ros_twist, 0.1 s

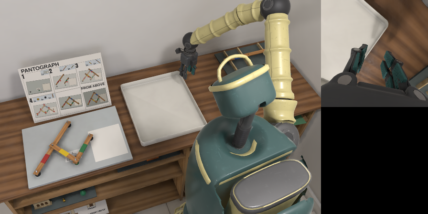R 753 -207 111, 1 0 -100, 22 -98 0, 48. Base. Camera -416 524 1497, 57 -27 -78, -42 -91 1

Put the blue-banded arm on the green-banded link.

twist: {linear: {x: 0.001, y: -0.023, z: -0.002}, angular: {x: 0.00, y: 0.00, z: 0.09}}
gripper: {position: 0.048}
cmd_vel: {linear: {x: 0.000, y: 0.000}, angular: {z: 0.00}}
